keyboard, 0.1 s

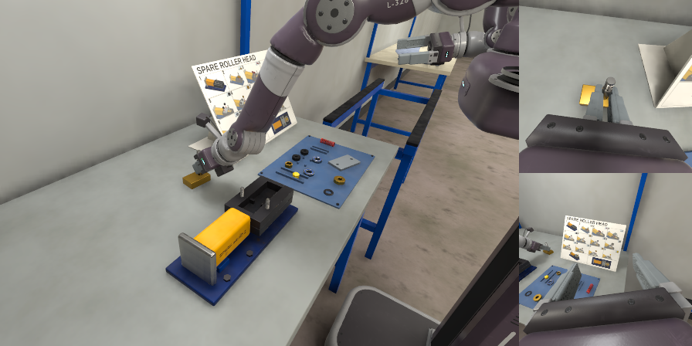R 432 130 902, -92 22 32, 26 -25 93, 94. L -133 406 644, -54 66 52, 70 0 72, 14. Base. Camera 448, 3 54 84, 100 -6 0

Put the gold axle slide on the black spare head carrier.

L> r6 s1 x14
